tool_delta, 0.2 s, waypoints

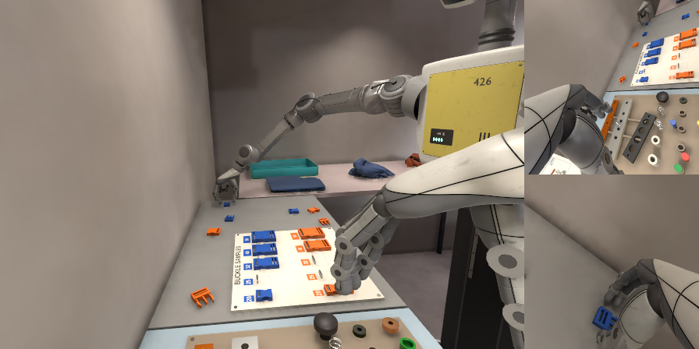R -177 395 1172, 0 100 0, -100 0 -8, 43, tips 14 21 134, 26 79 136, 7 80 136, -11 43 71. L 133 158 196, 0 100 0, 74 0 -67, 104, tips 9 10 133, 25 -112 135, 6 -113 135, -11 -113 131. Base. Camera 1224, -1 23 97, 100 4 0

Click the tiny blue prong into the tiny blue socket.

R500501509499499500491t501504500i500494500m500494500r500500500 L500500500 B500500500
